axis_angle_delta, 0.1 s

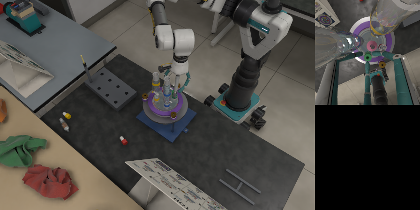R 584 -69 213, 10 0 -99, -76 -64 -8, 34, tips 0 -23 199, 21 12 200, -20 12 199. Base. Camera 1098 409 1130, -37 -43 -82, -74 67 -2

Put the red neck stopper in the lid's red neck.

position: -0.1 0.0 1.1; rotation: -0.50 -0.32 0.80 0.1; gripper: 3.6; thumb: 0.0 -0.1 0.0; index: 0.0 0.0 0.0; middle: -0.1 0.1 0.0
base: 0.0 0.0 0.0
